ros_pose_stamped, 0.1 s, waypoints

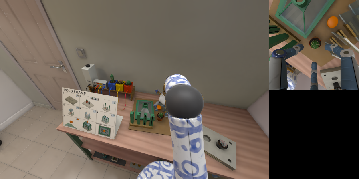R 527 91 136, -3 3 -100, 31 -95 -4, 68, tips 0 -42 146, 36 21 147, -36 21 147. Base. Camera 23 173 722, 74 19 -64, 25 -97 0
pose: {position: {x: 0.5266, y: 0.0909, z: 0.1362}, orientation: {x: -0.987, y: -0.158, z: 0.013, w: 0.017}}
gripper: {position: 0.0676}
thumb: {thumb_x: 0.0000, thumb_y: -0.0419, thumb_z: 0.1464}
index: {index_x: 0.0363, index_y: 0.0208, index_z: 0.1466}
middle: {middle_x: -0.0360, middle_y: 0.0210, middle_z: 0.1469}
base: {forward: 0.0000, left: 0.0000, turn_left: 0.000}

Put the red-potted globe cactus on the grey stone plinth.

pose: {position: {x: 0.5272, y: 0.0914, z: 0.1259}, orientation: {x: -0.984, y: -0.179, z: 0.008, w: 0.008}}
gripper: {position: 0.0671}
thumb: {thumb_x: 0.0000, thumb_y: -0.0419, thumb_z: 0.1471}
index: {index_x: 0.0360, index_y: 0.0205, index_z: 0.1470}
middle: {middle_x: -0.0360, middle_y: 0.0211, middle_z: 0.1468}
base: {forward: 0.0000, left: 0.0009, turn_left: 0.000}
